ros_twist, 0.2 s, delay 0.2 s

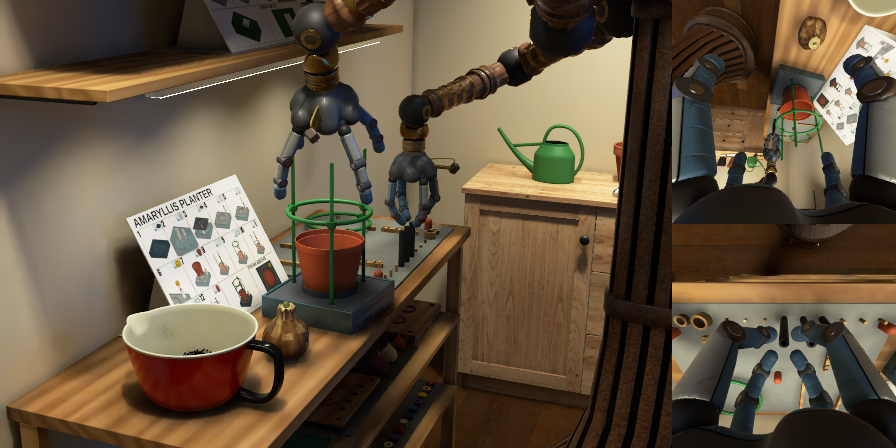R 543 -94 115, 0 0 -100, 60 80 0, 33, tips 0 -27 179, 27 0 179, 0 26 178, -26 0 178. L 403 561 399, 13 -37 -92, 46 85 -28, 195, tips 0 110 179, 110 0 179, 0 -110 179, -110 0 179. Base. Camera -415 1949 775, 48 -83 -29, -86 -50 0

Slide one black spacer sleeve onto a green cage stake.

right_twist: {linear: {x: -0.003, y: 0.002, z: -0.074}, angular: {x: -0.01, y: 0.02, z: 0.00}}
right_gripper: {position: 0.034}
right_thumb: {thumb_x: 0.000, thumb_y: 0.000, thumb_z: 0.000}
right_index: {index_x: 0.000, index_y: 0.000, index_z: 0.000}
right_middle: {middle_x: 0.000, middle_y: 0.000, middle_z: 0.000}
right_ring: {ring_x: 0.000, ring_y: 0.000, ring_z: 0.000}
left_twist: {linear: {x: 0.000, y: 0.000, z: 0.000}, angular: {x: 0.00, y: 0.00, z: 0.00}}
left_gripper: {position: 0.195}
left_thumb: {thumb_x: 0.000, thumb_y: 0.000, thumb_z: 0.000}
left_index: {index_x: 0.000, index_y: 0.000, index_z: 0.000}
left_middle: {middle_x: 0.000, middle_y: 0.000, middle_z: 0.000}
left_ring: {ring_x: 0.000, ring_y: 0.000, ring_z: 0.000}
cmd_vel: {linear: {x: 0.000, y: 0.000}, angular: {z: 0.00}}
